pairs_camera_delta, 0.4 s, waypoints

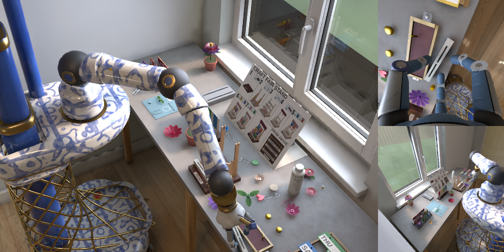R 152 347 1495, 25 74 63, -94 35 -5, 44, tips 0 -30 146, 26 15 147, -26 15 146. Base. Camera 1320, 0 -73 -69

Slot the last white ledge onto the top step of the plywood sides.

position x=+5 y=+3 z=+2 rotation rx=-0.4 ry=+0.1 rz=-0.3 grip=-7 thumb thumb_x=+0 thumb_y=+3 thumb_z=-1 index index_x=-4 index_y=-3 index_z=-1 middle middle_x=+4 middle_y=-2 middle_z=-1 | base forward=+0 left=+0 turn_left=+0.0
